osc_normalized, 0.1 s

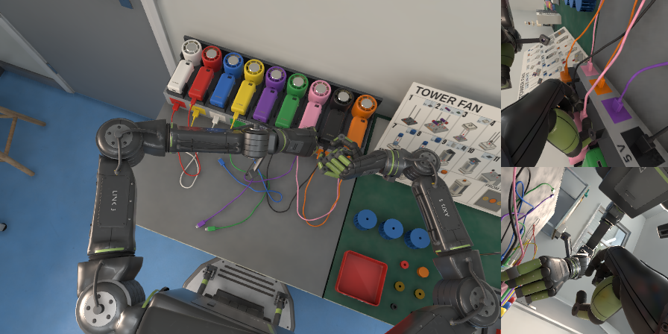R 520 -69 217, 39 92 -3, -92 39 0, 15, tips 17 26 107, 18 68 108, 6 43 74, -10 40 66, -22 39 60. L 586 -17 94, 74 -3 -67, 7 100 4, 2, tips 20 -34 107, 18 -58 108, 6 -45 62, -10 -43 56, -22 -42 51. Base. Camera 176 1 951, 30 10 -95, 35 -94 1

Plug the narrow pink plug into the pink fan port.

[0.000, 0.000, 0.000, 0.000, 0.000, 0.000, 0.69, 0.000, 0.000, 0.000, 0.000, 0.000, 0.000, 0.000, 0.000, 0.000, 0.000, 0.000, 0.000, 0.000, 0.000, 0.000, -0.014, -0.003, 0.001, 0.000, 0.000, 0.000, 1.00, 0.000, 0.000, 0.000, 0.000, 0.000, 0.000, 0.000, 0.000, 0.000, 0.000, 0.000, 0.000, 0.000, 0.000, 0.000, 0.003, 0.000, 0.000]
